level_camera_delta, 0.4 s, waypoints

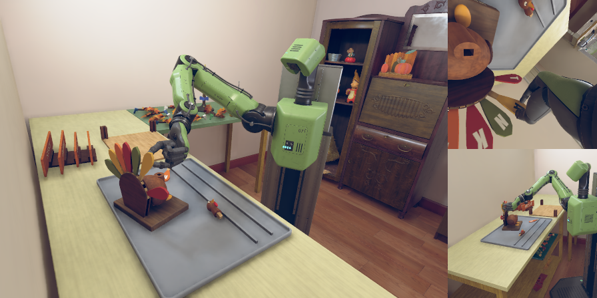R -167 286 610, -63 6 -77, 70 47 -54, 8, tips 15 31 124, 15 64 125, 6 45 64, -10 43 56. Base. Camera 495, 2 37 93, 100 -6 0

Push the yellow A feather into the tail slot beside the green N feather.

R498503499501500500492t502514495i502486495m500500500r500500500 B500500500
